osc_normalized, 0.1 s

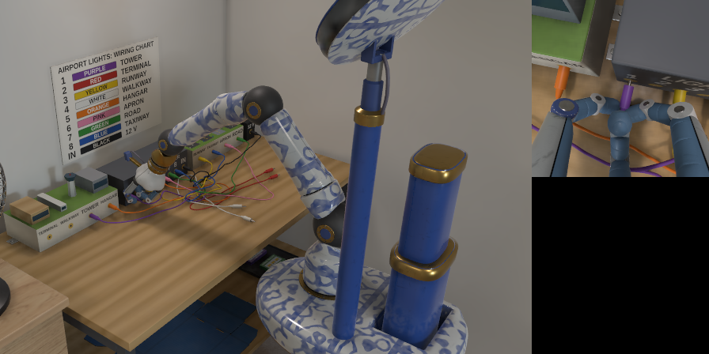R 682 61 25, 49 11 -87, -25 -93 -26, 12, tips 0 -9 137, 4 11 131, 18 -11 95. Base. Camera -516 1185 960, 49 -74 -46, -82 -57 4

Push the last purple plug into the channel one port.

[-0.018, -0.001, 0.024, 0.000, 0.000, 0.010, 0.81, 0.000, 0.000, 0.000, 0.004, 0.006, 0.000, -0.010, 0.007, 0.008, 0.000, 0.000, 0.000]
